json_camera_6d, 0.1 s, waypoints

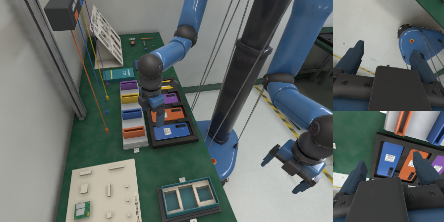R -56 18 706, -3 68 73, -60 -60 53, 94. L 351 197 555, -3 68 73, -60 -60 53, 94. Base. Camera 713, 3 -68 -73
{"right": {"position": [-0.056, 0.018, 0.706], "rotation": [-0.800, 0.426, -0.424, -0.600, -0.599, 0.530], "gripper": 0.094}, "left": {"position": [0.351, 0.197, 0.555], "rotation": [-0.799, 0.425, -0.426, -0.601, -0.598, 0.530], "gripper": 0.094}, "base": [0.000, 0.000, 0.000]}

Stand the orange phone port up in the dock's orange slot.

{"right": {"position": [-0.052, 0.016, 0.715], "rotation": [-0.800, 0.425, -0.424, -0.600, -0.599, 0.531], "gripper": 0.090}, "left": {"position": [0.352, 0.197, 0.556], "rotation": [-0.799, 0.425, -0.426, -0.601, -0.598, 0.530], "gripper": 0.094}, "base": [0.000, 0.000, 0.000]}
